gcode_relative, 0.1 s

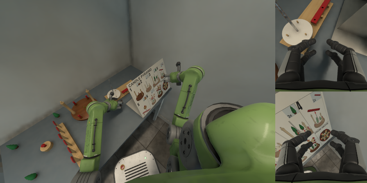R 517 -412 215, 70 -13 -71, -18 -98 0, 51, tips 18 -34 147, 18 34 147, -18 34 147, -18 -34 147. L 526 0 68, 54 -45 -71, -64 -77 0, 27, tips 18 22 147, 18 -22 147, -18 -22 147, -18 21 146. Base. Camera 104 -24 683, 60 -20 -78, -31 -95 0

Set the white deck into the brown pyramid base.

T1 G91 G1 X0.0 Y0.0 Z0.0 A0.0 B0.0 C0.0 S51.7
T2 G91 G1 X2.4 Y5.2 Z6.5 A-2.2 B-3.4 C1.1 S27.6
